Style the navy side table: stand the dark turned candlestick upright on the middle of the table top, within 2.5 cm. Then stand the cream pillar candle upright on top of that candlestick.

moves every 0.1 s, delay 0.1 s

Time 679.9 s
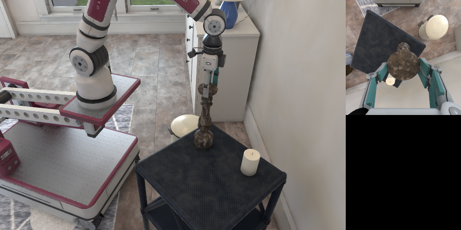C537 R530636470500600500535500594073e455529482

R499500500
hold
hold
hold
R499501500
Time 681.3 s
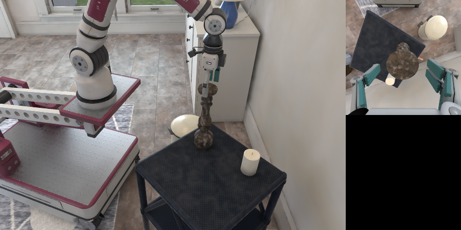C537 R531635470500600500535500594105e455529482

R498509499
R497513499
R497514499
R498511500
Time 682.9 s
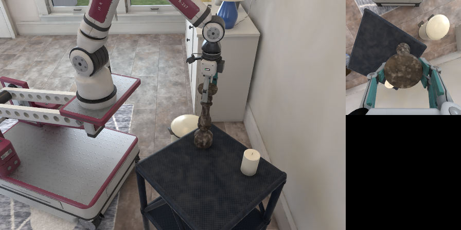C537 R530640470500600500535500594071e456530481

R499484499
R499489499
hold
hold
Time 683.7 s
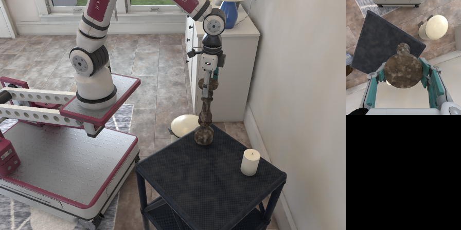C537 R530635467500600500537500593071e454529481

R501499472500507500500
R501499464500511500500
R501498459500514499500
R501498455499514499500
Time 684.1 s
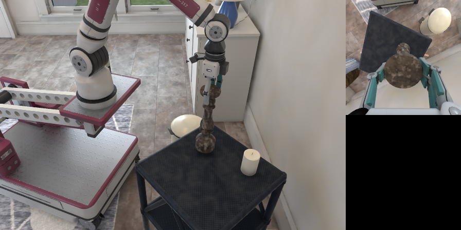C537 R531635453500600501551499586071e457531476

R501499455499514500500
R501501461500511500500
R501505470500507499500
R500510481499504500500
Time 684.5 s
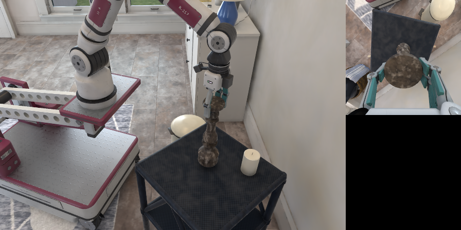C537 R532637436500600500564499577071e460535470

R499512490
R499511497500500500500
R498508499
hold
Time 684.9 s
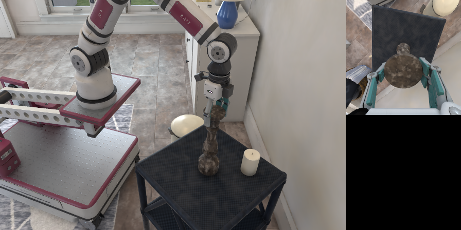C537 R532642433500600500565500576071e463537468

hold
hold
R499502500500500500534
hold
hold
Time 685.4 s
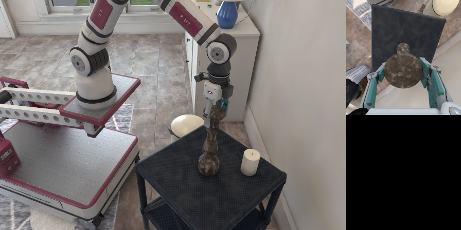C537 R532642433500600500565500576075e463537468

hold
hold
hold
R499497499500500500515
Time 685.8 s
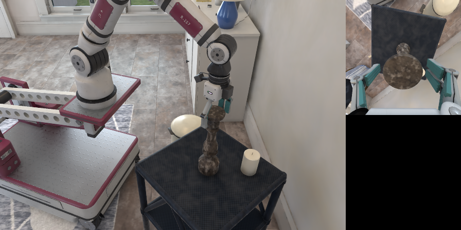C537 R532642434500600500565500576105e463537468

R499490499
R500481500
R502471500
R510471500500503500500
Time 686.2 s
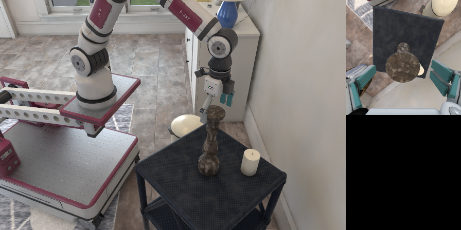C537 R532634434500600500565500576120e461535470

R521477499499506499500
R533487500498509499500
R543495500497513498500
R546502500497515498500
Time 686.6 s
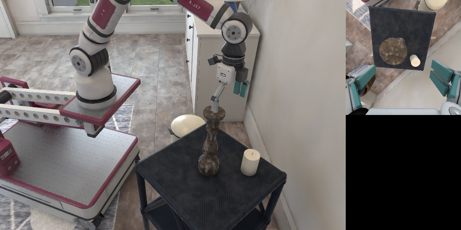C537 R546627434501600497575501566120e468540470

R542507500497515498500
R536514500496515498500
R530522499496515497500
R525531499496516497500
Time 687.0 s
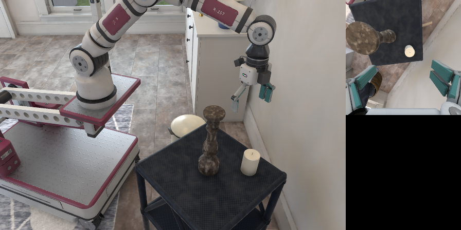C537 R563633434502600491588502547120e482551471

R520538499496517497500
R514544500496516497500e522524504
R509550499496515497500
R505551499497512498500
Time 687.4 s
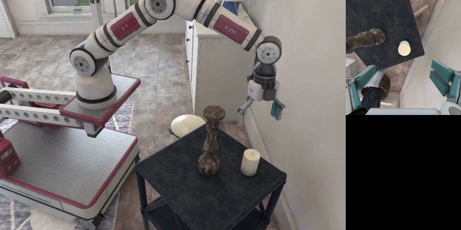C537 R570652433503599485597501523120e491561473

R502552500498507499500
R500549500499503499500
R499543499
R498535499
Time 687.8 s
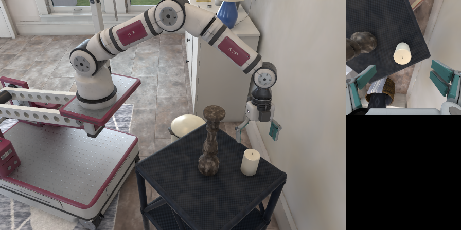C537 R571673434502599483599501516120e497570473

R499524499
R499513500
hold
R499500500
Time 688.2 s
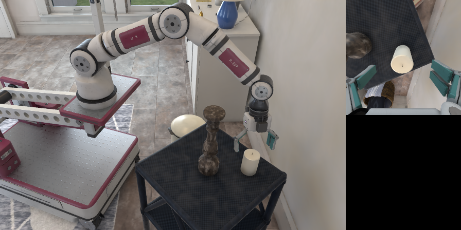C537 R571680434503599483599500517120e499574473

R499500499
hold
R499502499
R498507498
R498514497500501500470
R498522496
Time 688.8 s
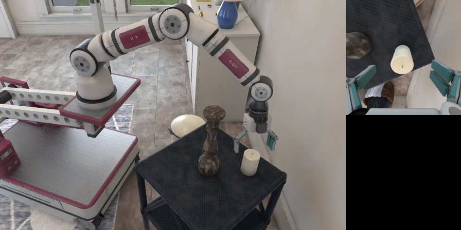C537 R571682433503599483599500516120e500576472

R498524496
R499521496
R500516497
R499513497
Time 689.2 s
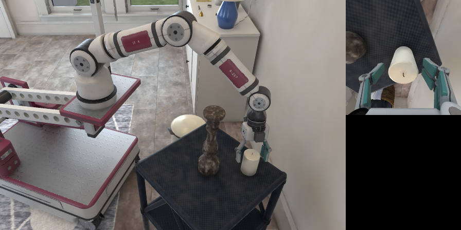C537 R571691431502599483599500516090e502581471

R499509498
hold
hold
R499500500500500499460
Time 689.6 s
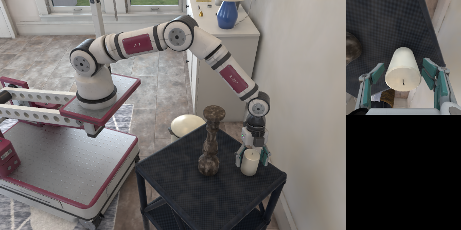C537 R571695431502599483599500516090e503583470

R499500500500500499460
R499500500500500500460
R499500500500500500467
hold
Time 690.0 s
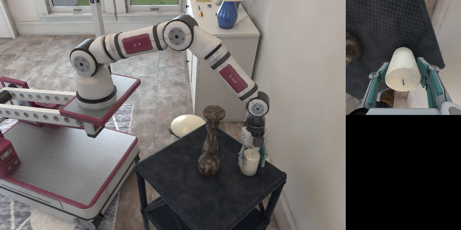C537 R571695431503598483599500516059e503583470

hold
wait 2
R499493499
R499484499
R499470499
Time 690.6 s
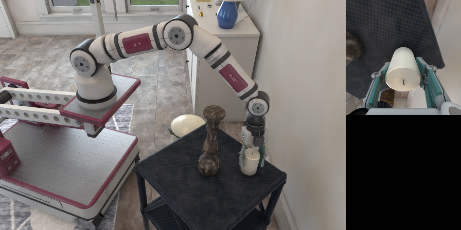C537 R571692431503598483599500516059e502581470

R498459500
R498451500
R498446500
R498446500
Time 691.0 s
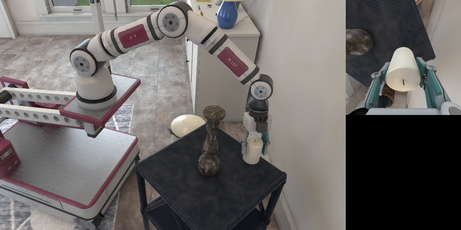C537 R570672431503598483599500516059e496569472

R498446500
R498447500
R498447500
R497446500
